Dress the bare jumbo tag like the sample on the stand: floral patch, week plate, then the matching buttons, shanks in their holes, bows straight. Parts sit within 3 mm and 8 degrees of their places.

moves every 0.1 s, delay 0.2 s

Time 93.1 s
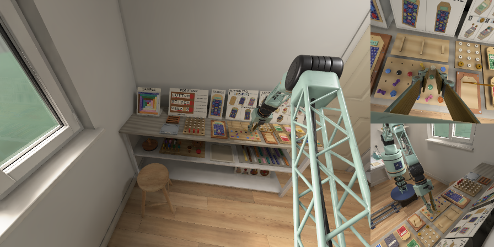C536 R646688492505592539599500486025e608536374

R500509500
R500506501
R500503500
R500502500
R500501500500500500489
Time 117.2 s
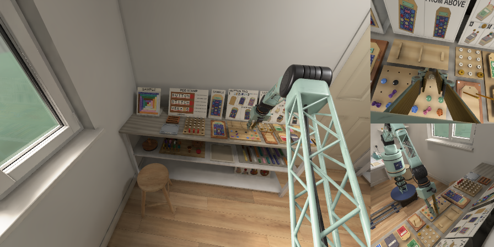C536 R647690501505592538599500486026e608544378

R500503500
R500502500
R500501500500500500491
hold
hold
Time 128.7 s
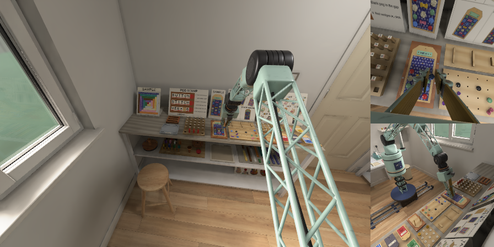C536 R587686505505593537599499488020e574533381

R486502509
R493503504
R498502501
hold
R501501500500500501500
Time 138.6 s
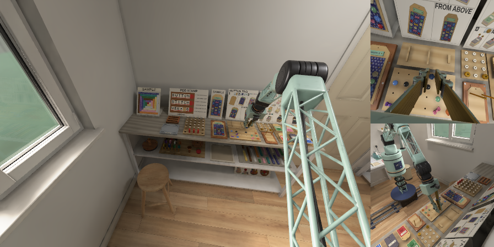C536 R636685503506592539599500486020e602540379

R450500508
R450499509500499501500
R450499509
R450500509
R451500509
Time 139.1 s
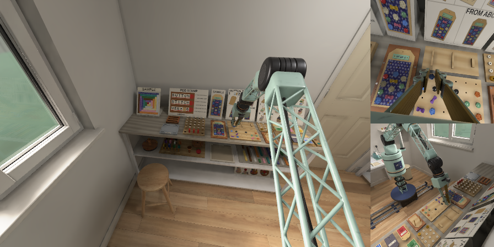C536 R610685508506592538599500486020e586538382

R451500509
R451500509
R456501508
R464501506
R475502504
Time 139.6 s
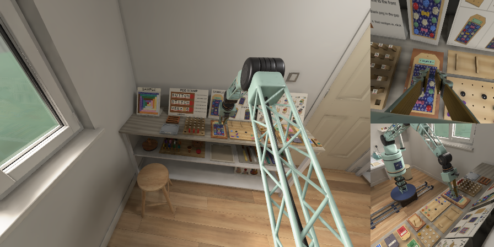C536 R583685513505592538599500486020e570539385

R484502502
R492503501
R497503501
R500502500
hold
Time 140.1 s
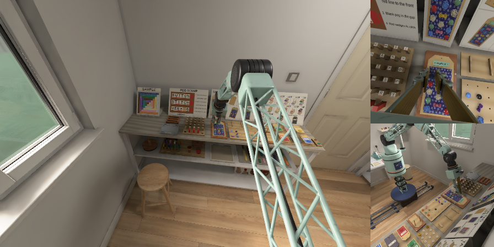C536 R571686515505592538599500486020e562541386

hold
hold
R500503500
R500507501
R500508501
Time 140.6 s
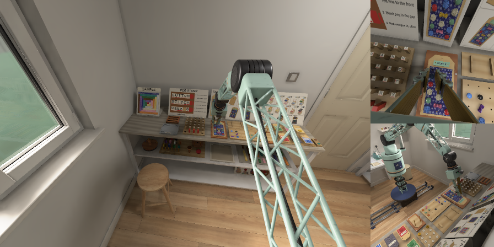C536 R571687515505592538599501486020e562541386

R500505500501501499500
R500503500
R500503500
R501503500
R500501500
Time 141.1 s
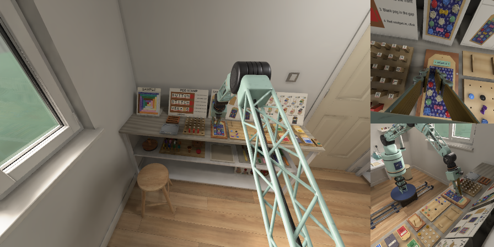C536 R571690515506592539599500486020e562543387

R500501500
hold
hold
hold
hold
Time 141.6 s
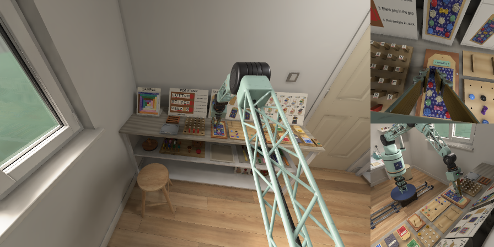C536 R571691515506592539599500486020e562543387

hold
hold
hold
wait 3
R500501500500500500510
R500501500499500500505
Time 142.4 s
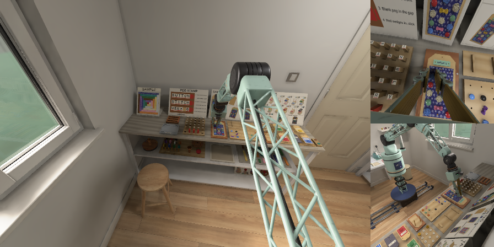C536 R571691515506592539599500486020e562543387

hold
hold
hold
hold
R500498500
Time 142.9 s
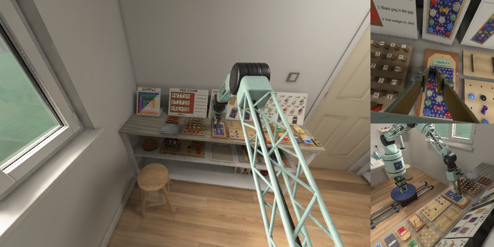C536 R571691515506592538599500486025e562544387

R500495500
R500493500
R501492500
R504492498
R510493496
R518496492
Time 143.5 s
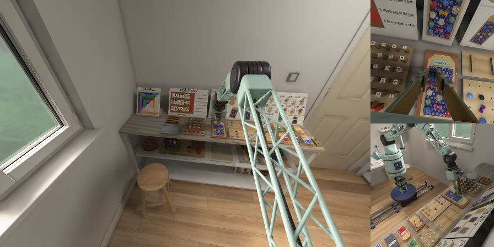C536 R571688515506592538599500486025e562542386

R529499487
R538499484
R545498481
R547499480
R549500479
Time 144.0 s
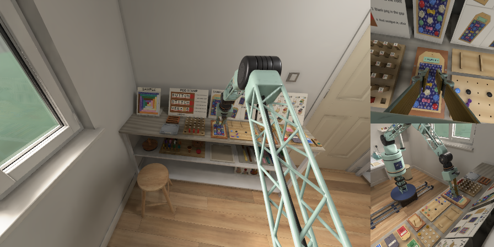C536 R583686510506592539599500486025e569537384

R549501479
R549500479
R548499479
R548500479
R548500479500500500500
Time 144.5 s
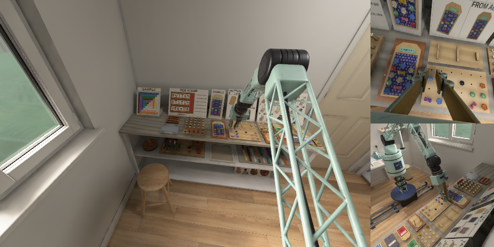C536 R609686499506592539599500486025e586531379

R548500479
R546501480
R540502483
R531503487
R521504491499500499500
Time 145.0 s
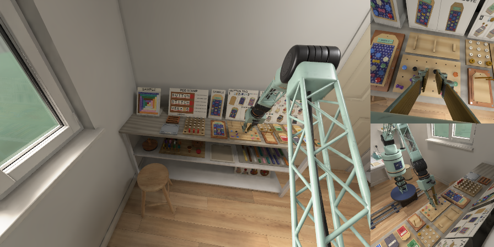C536 R634686488505592539599501486025e602528373

R512504495
R505503498
hold
hold
hold
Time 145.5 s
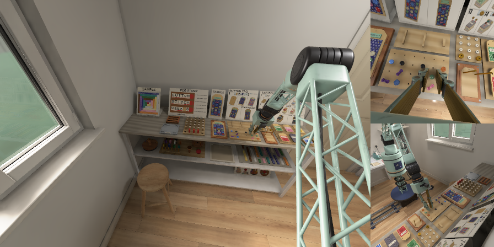C536 R644688483505592539599500486025e608529371

R500504499
R500507500
R500508500
R500506500
R500505500
